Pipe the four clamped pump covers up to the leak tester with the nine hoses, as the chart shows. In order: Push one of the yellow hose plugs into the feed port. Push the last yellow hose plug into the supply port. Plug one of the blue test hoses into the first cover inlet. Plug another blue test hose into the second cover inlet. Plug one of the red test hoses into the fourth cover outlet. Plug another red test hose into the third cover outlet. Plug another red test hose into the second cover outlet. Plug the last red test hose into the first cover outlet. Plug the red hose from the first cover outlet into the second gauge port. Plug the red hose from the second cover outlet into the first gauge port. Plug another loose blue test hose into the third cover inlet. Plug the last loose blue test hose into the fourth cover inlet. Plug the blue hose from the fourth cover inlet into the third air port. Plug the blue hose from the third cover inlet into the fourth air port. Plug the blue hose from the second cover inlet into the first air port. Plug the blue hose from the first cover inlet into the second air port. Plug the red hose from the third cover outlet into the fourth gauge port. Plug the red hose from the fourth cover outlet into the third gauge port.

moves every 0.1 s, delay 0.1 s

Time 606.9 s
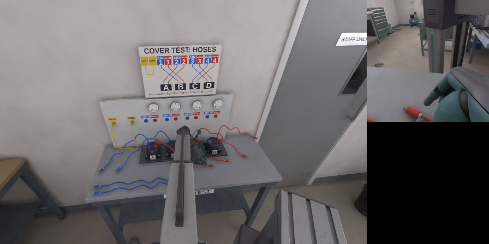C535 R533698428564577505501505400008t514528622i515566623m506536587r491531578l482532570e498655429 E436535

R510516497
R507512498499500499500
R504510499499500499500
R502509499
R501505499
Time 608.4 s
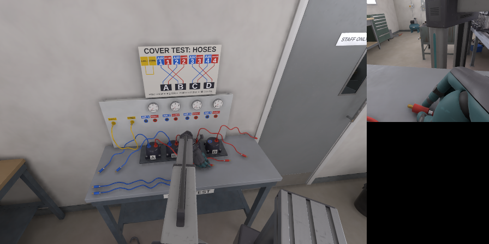C535 R539706427566575500500500400000t516537620i517559622m506533579r492529571l483531563e502664431 E436535

R499502500t501519493i503480493m500499496r500499496l501500496
Rt502523490i503476491m500499496r500499496
Rt502526488i504473489m500500496r500500496l500500498
Rt503529485i505469486
Rt503533482i507466483m500501498r500500497
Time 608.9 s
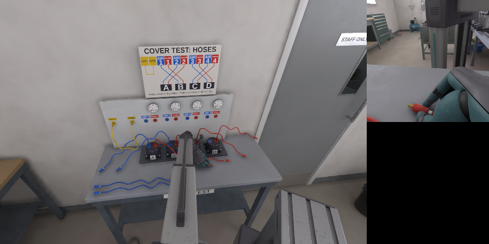C535 R539706427566575501501500400000t517537621i516559622m507532573r492528566l483530558e502664431 E436535

Rt503534481i507464482m500501498r500500497
hold
Rt504534480
Rt504535480i506468484r499501498l501500506
hold
hold
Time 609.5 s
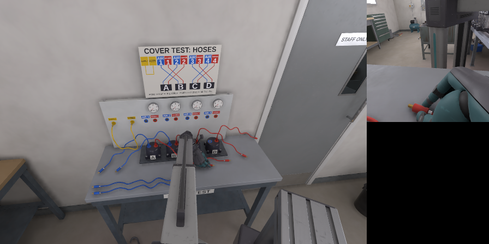C535 R539706427566575501501500400000t517538621i517559622m507533570r492528565l483530558e502664431 E436535

Rl502500505
Rt503534480i506467484
Rl502500504
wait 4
R499498499
R499493499
R500488500
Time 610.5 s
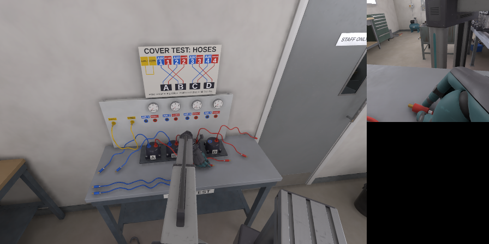C535 R539706427566575501501500400000t516538621i517559622m507533570r492529566l483529562e502664431 E436535

R499486500501500499500
R499490499
hold
R499499500
hold
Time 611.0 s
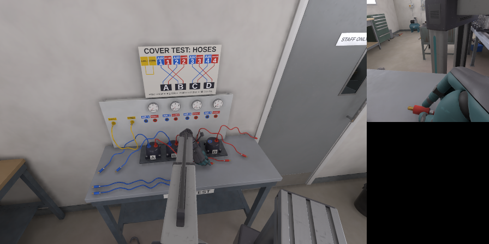C535 R539701427567575501501501400000t513538621i517559622m507533570r492529566l483529562e502660430 E436535

R498498500500499500500
R498489500501498501500
R496477500503496502500
R491464499506491505500
R486457499509486508500
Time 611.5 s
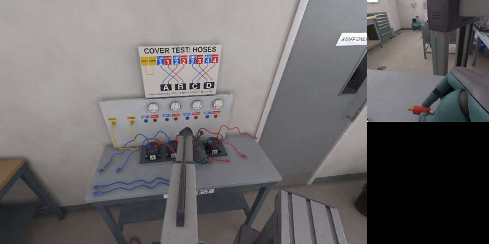C535 R539697427565576505504503400000t513538621i517559622m507533570r492529566l483529562e501655428 E436535

R483452499510482509500
R482451499511480509500
R481450500511479508500
R481451500511479507500
R481451500511479505500
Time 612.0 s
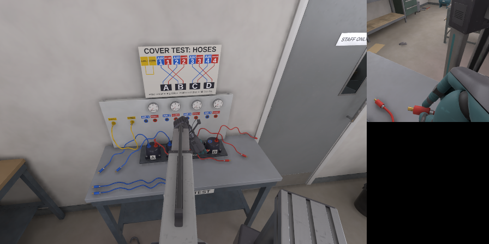C535 R530672428546581537533524408000t512539621i517559622m507533570r492529565l483529563e495626410 E436535

R481451500512478504500
R480451501512478503500
R480451501512478502500
R480452503512478500500
R479456506511478499500
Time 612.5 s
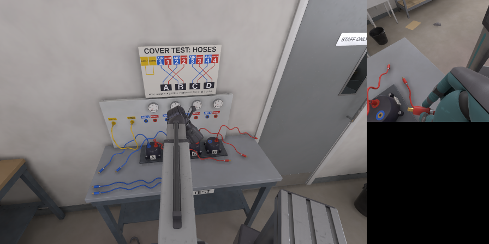C535 R520648430522574564559542431000t512539621i517559622m507533570r492529564l483529564e490603389 E436535

R474474516507477498500
R469494526503476497500
R466509534500477496500
R465515538499477495500
R464518539499478495500
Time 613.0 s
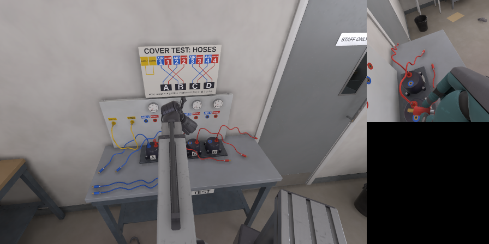C535 R506634438494565576582547467000t511539621i517559622m507533570r492529564l483529564e485597384 E436535

R467519537499479496500
R474520534499482496500
R483520530499486496500
R490520527499489497500
R495520526499490497500
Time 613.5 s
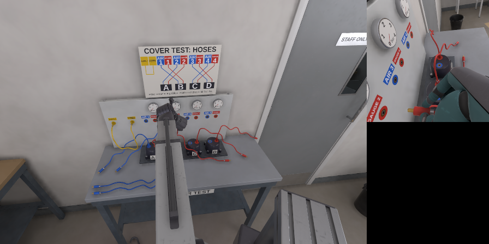C535 R489645458472568567592538500000t511539621i517559622m507533570r492529564l483529564e480605397 E436535

R497519523499492497500
R497515518499494497500
R497509510
R498503504
R499500500500500500500
